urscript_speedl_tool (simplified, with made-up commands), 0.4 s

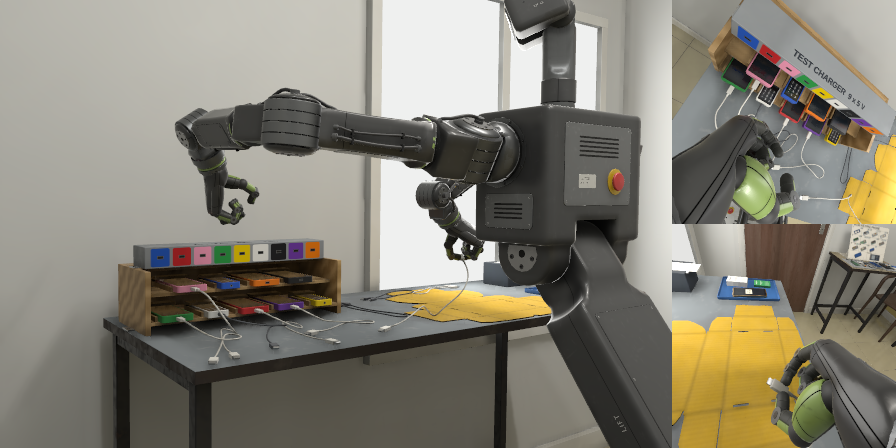R 320 168 1629, -5 89 45, 99 0 12, 1, tips 18 36 106, 20 58 108, 7 45 63, -10 43 56, -22 42 51. L -179 36 1366, 77 42 47, 58 -77 -27, 12, tips 17 -28 106, 17 -66 107, 6 -43 74, -10 -40 66, -22 -39 60. Base. Camera 303, 0 5 100, 100 -1 0

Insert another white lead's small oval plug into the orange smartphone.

right: speedl(in_tool([0.004, 0.005, 0.001, -0.04, 0.00, 0.07]), a=5)
right: rq_move(255)
right: set_thumb([0.000, 0.000, 0.000])
right: set_index([0.000, 0.000, 0.000])
right: set_middle([0.000, 0.000, 0.000])
right: set_ring([0.000, 0.000, 0.000])
right: set_little([0.000, 0.000, 0.000])
left: speedl(in_tool([0.000, 0.000, 0.000, 0.00, 0.00, 0.00]), a=5)
left: rq_move(224)
left: set_thumb([0.000, 0.000, 0.000])
left: set_index([0.000, 0.000, 0.000])
left: set_middle([0.000, 0.000, 0.000])
left: set_ring([0.000, 0.000, 0.000])
left: set_little([0.000, 0.000, 0.000])
set_base([0.000, 0.000, 0.000])
